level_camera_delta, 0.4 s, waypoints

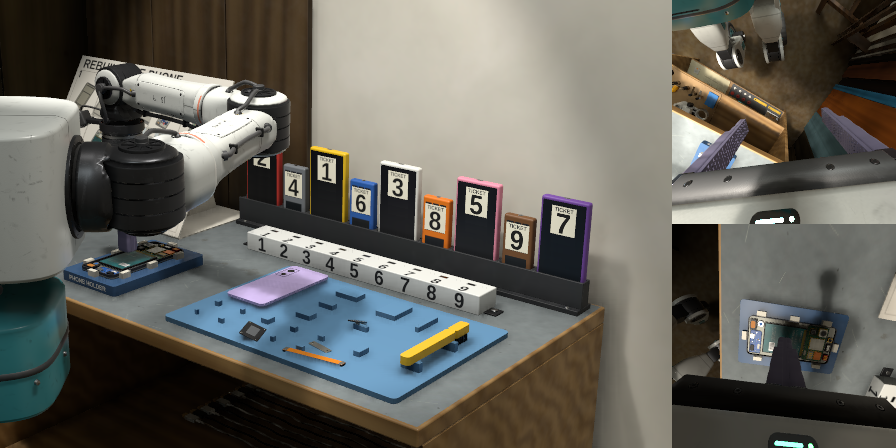R -329 585 1700, 0 100 0, 62 0 79, 0. L -620 459 1490, 0 100 0, -100 0 -3, 128. Camera 639, 0 31 95, 100 -1 0

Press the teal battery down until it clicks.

R500517500500500500501 L500500500
